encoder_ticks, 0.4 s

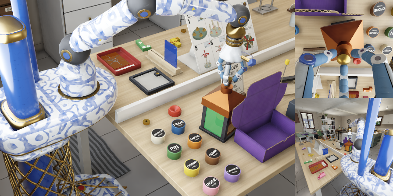R joints 62 45 39 72 -27 72 -173, 491 -357 247, 2 0 -100, -86 51 -1, 33, tips 0 -25 147, 21 13 147, -21 12 147. Torso joints 584. Base. Camera -476 -1129 1043, 49 64 -60, 80 -60 2
2754,2558,2494,2863,1739,2867,83,33,0,-25,147,21,13,147,-21,12,147,584,0,0,2048

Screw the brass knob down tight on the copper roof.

2755,2557,2493,2864,1739,2867,84,11,0,-20,146,17,10,147,-15,9,147,584,0,0,2048
